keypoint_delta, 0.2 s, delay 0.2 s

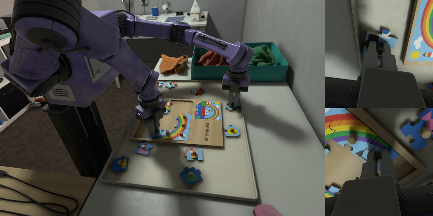R -80 504 560, 0 100 1, -75 0 -66, 11. L 246 508 700, 0 100 1, -93 0 36, 11. Base. Camera 534, -6 58 81, 100 10 0

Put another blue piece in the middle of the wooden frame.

R501486500515500513485500487 L485465497505500501494500500 B500500500
